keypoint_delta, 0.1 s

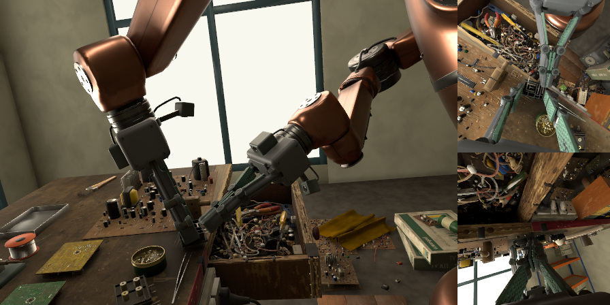R -54 238 500, -79 49 -36, 41 0 -91, 0. L -102 239 507, 26 96 7, 25 1 -97, 53. Camera 279, -3 25 97, 99 12 0

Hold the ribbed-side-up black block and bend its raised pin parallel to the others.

R501493501500502500500501500 L500502500498499507501500493
